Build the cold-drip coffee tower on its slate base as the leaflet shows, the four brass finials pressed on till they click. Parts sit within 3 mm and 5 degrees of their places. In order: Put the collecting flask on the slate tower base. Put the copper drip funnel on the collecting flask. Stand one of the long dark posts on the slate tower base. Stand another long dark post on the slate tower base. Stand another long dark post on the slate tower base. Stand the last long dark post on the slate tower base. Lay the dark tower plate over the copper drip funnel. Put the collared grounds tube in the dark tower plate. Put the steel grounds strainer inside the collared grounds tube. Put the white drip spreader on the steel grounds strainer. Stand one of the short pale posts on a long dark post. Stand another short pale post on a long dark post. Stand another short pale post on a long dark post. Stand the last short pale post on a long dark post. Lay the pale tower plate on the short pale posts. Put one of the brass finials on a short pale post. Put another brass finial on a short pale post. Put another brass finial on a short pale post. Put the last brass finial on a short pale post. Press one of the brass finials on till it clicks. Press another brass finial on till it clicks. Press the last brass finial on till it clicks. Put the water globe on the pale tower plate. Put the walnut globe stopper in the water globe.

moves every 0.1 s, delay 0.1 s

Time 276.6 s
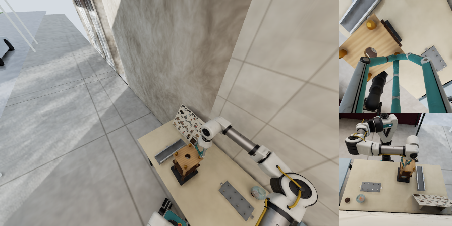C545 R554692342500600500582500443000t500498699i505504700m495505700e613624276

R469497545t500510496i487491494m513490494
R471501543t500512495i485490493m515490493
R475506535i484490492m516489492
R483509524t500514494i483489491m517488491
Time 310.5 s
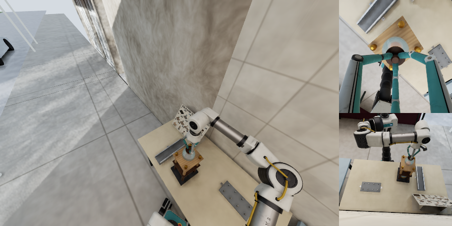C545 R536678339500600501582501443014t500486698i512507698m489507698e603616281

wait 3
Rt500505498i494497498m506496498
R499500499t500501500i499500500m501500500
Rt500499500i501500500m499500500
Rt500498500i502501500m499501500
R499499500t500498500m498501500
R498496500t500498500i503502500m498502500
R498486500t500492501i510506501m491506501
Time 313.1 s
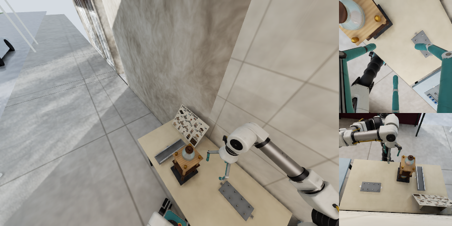C545 R572670309499600501582501443109t500439700i552530700m447531700e631619247

hold
hold
hold
hold
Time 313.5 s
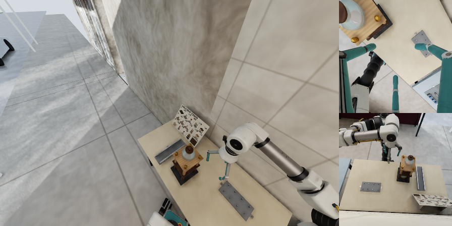C545 R572669309500600501582501443109t500439700i552530700m447531700e631619247

hold
hold
hold
hold
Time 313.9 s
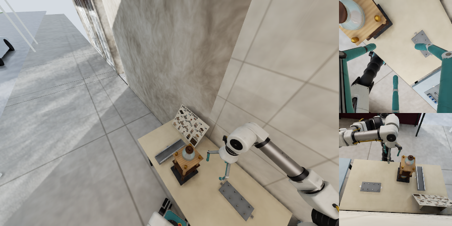C545 R572669309500600501582501443109t500439700i552530700m447531700e631619247

done
